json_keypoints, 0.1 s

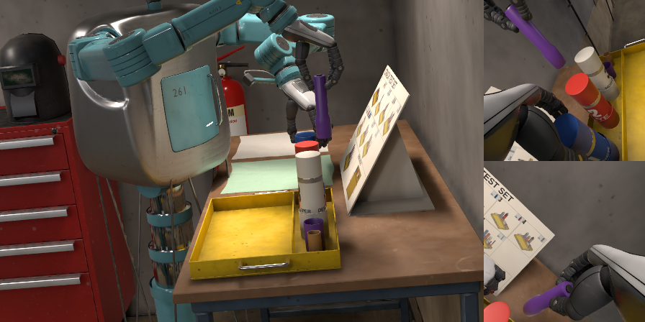R 580 -125 323, 0 0 -100, 87 50 0, 17, tips 15 29 124, 21 62 125, 4 62 125. L 484 -37 174, -1 -2 -100, -97 25 1, 67, tips 15 -5 124, 21 -88 126, 4 -88 126. Base. Camera 1329 -1453 595, -57 78 -27, 82 56 -12
{"right": {"points": [579.6, -125.2, 443.1, 563.8, -134.0, 323.0, 596.1, -115.4, 323.2], "thumb": [14.6, 29.4, 124.3], "index": [20.7, 61.7, 125.0], "middle": [3.7, 61.6, 124.8]}, "left": {"points": [485.1, -34.5, 294.0, 441.3, -26.4, 174.3, 525.9, -48.5, 173.8], "thumb": [15.0, -5.4, 124.4], "index": [21.4, -87.6, 125.6], "middle": [3.6, -88.1, 125.7]}, "base": [0.0, 0.0, 0.000]}

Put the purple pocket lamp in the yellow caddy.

{"right": {"points": [579.5, -125.2, 443.5, 570.2, -130.3, 323.5, 589.5, -119.2, 323.6], "thumb": [15.9, 45.7, 119.3], "index": [20.1, 50.9, 121.3], "middle": [4.2, 54.9, 122.0]}, "left": {"points": [484.9, -34.9, 315.9, 441.1, -26.7, 196.2, 525.7, -48.9, 195.7], "thumb": [15.3, -4.9, 124.4], "index": [21.4, -87.1, 125.6], "middle": [3.7, -87.5, 125.7]}}
